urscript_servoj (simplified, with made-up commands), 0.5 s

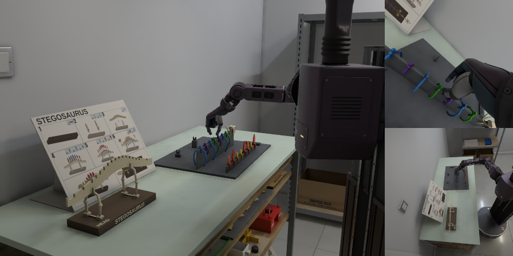R joints 119 115 -117 100 70 -56 14, 327 -565 120, 0 0 -100, 92 -40 0, 8, tips 13 24 104, 13 53 105, 5 37 62, -8 34 55, -18 33 50. Torso joints 666. Base. Camera 359 913 474, 4 -97 -22, -100 -4 0
servoj([2.0855, 2.0045, -2.0392, 1.7470, 1.2206, -0.9797, 0.2454])
rq_move(230)
set_thumb([0.013, 0.024, 0.104])
set_index([0.013, 0.053, 0.105])
set_middle([0.005, 0.037, 0.062])
set_ring([-0.008, 0.034, 0.055])
set_little([-0.018, 0.033, 0.050])
set_torso([0.666])
set_base([0.000, 0.000, 0.0000])

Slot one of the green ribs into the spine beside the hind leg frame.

servoj([2.0770, 2.0011, -2.1039, 1.7309, 1.2046, -0.9067, 0.2597])
rq_move(229)
set_thumb([0.012, 0.025, 0.104])
set_index([0.013, 0.054, 0.105])
set_base([0.000, 0.000, -0.0001])
